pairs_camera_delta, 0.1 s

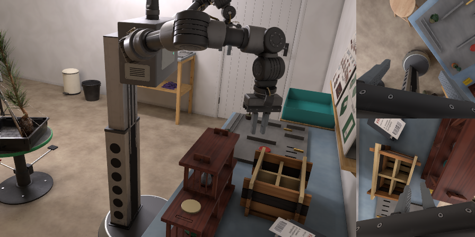R 264 38 970, -4 91 40, -99 1 -12, 22. L 265 -387 1675, -4 92 40, 26 40 -88, 110. Base. Camera 732, 4 -91 -40

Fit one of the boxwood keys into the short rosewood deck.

R: position x=+1 y=+0 z=+0 | L: position x=+1 y=+0 z=+0 | base forward=+5 left=+0 turn_left=+6.7
